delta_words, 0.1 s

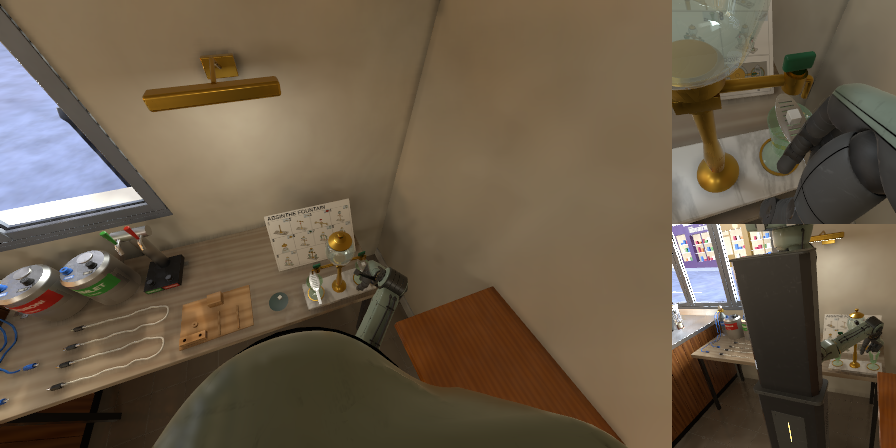R 102 848 403, -39 92 -6, 33 20 92, 15, tips 19 32 149, 20 81 150, 8 52 90, -13 48 79. Base. Head -18 50. Camera 1042, 0 77 64, 100 0 0

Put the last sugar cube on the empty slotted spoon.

R left 45 up 2 near 28 tipnear 3 cw 3 open 1t500500500i500500500m500501499r500500500 B500500500 E500500
